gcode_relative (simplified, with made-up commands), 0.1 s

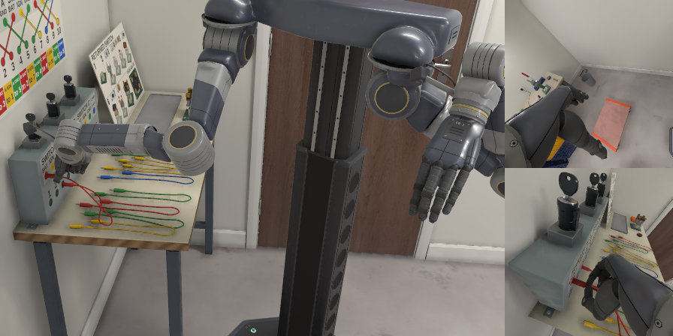R 359 -543 126, 21 -33 -92, -85 -53 0, 0, tips 17 36 106, 19 52 108, 7 45 63, -10 43 56, -22 42 51. L 264 370 405, 0 0 -100, -100 0 0, 96, tips 15 12 123, 21 -106 124, 4 -106 125, -13 -107 122, -28 -104 102. Base. Camera 1074 550 885, -72 -48 -50, -58 81 5

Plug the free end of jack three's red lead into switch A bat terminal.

T1 G91 G1 X-0.2 Y0.9 Z-0.1 A0.0 B0.0 C0.0 S0.4
